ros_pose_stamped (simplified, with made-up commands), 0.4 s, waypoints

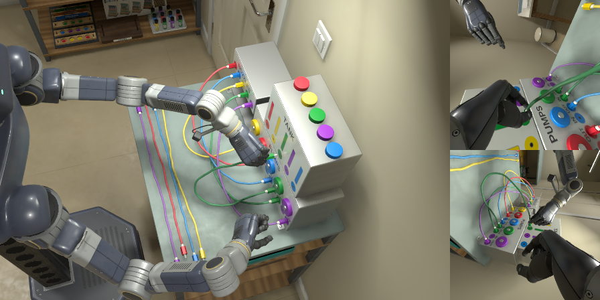R 609 -353 1120, 81 -5 -59, 7 100 0, 9, tips 15 29 124, 15 64 125, 6 43 74, -10 40 66, -21 39 60. L 688 -122 1084, 70 -1 -71, 1 100 0, 0, tips 15 -37 125, 16 -57 126, 7 -45 64, -10 -42 57, -22 -42 52. Base. Camera 331 -653 2194, 20 46 -87, 95 -30 6
right_pose: {position: {x: 0.6094, y: -0.3531, z: 1.1204}, orientation: {x: 0.030, y: 0.891, z: -0.015, w: 0.453}}
right_gripper: {position: 0.0092}
right_thumb: {thumb_x: 0.0149, thumb_y: 0.0295, thumb_z: 0.1243}
right_index: {index_x: 0.0151, index_y: 0.0640, index_z: 0.1252}
right_middle: {middle_x: 0.0062, middle_y: 0.0433, middle_z: 0.0741}
right_ring: {ring_x: -0.0099, ring_y: 0.0403, ring_z: 0.0660}
right_little: {little_x: -0.0213, little_y: 0.0388, little_z: 0.0595}
left_pose: {position: {x: 0.6884, y: -0.1223, z: 1.0836}, orientation: {x: 0.006, y: 0.926, z: -0.002, w: 0.378}}
left_gripper: {position: 0.0000}
left_thumb: {thumb_x: 0.0151, thumb_y: -0.0370, thumb_z: 0.1246}
left_index: {index_x: 0.0159, index_y: -0.0567, index_z: 0.1259}
left_middle: {middle_x: 0.0067, middle_y: -0.0450, middle_z: 0.0636}
left_ring: {ring_x: -0.0098, ring_y: -0.0424, ring_z: 0.0570}
left_little: {little_x: -0.0218, little_y: -0.0416, little_z: 0.0517}
base: {forward: 0.0000, left: 0.0000, turn_left: 0.000}

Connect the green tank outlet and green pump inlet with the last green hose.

right_pose: {position: {x: 0.6095, y: -0.3532, z: 1.1205}, orientation: {x: 0.030, y: 0.891, z: -0.015, w: 0.453}}
right_gripper: {position: 0.0094}
right_thumb: {thumb_x: 0.0149, thumb_y: 0.0291, thumb_z: 0.1241}
right_index: {index_x: 0.0148, index_y: 0.0643, index_z: 0.1252}
right_middle: {middle_x: 0.0060, middle_y: 0.0432, middle_z: 0.0741}
right_ring: {ring_x: -0.0100, ring_y: 0.0403, ring_z: 0.0666}
right_little: {little_x: -0.0211, little_y: 0.0389, little_z: 0.0601}
left_pose: {position: {x: 0.7040, y: -0.1226, z: 1.0846}, orientation: {x: 0.005, y: 0.926, z: -0.002, w: 0.378}}
left_gripper: {position: 0.0001}
left_thumb: {thumb_x: 0.0154, thumb_y: -0.0462, thumb_z: 0.1217}
left_index: {index_x: 0.0171, index_y: -0.0478, index_z: 0.1229}
left_ring: {ring_x: -0.0099, ring_y: -0.0424, ring_z: 0.0569}
left_little: {little_x: -0.0215, little_y: -0.0416, little_z: 0.0518}
base: {forward: -0.0001, left: 0.0000, turn_left: 0.000}
